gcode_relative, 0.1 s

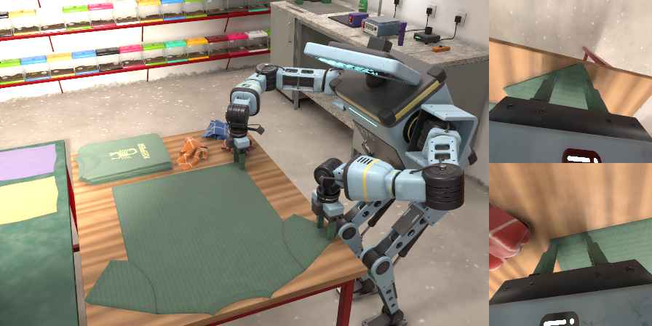R 562 -227 802, 1 0 -100, 0 100 0, 53. L 459 256 795, -1 1 -100, 1 100 1, 53. Base. Camera 1084 1213 1693, -31 -81 -50, -93 36 -2

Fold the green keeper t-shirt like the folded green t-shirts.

T1 G91 G1 X-0.2 Y0.2 Z-2.8
T2 G91 G1 X0.2 Y-0.2 Z-2.5 A0.0 B0.0 C0.0 S50.0
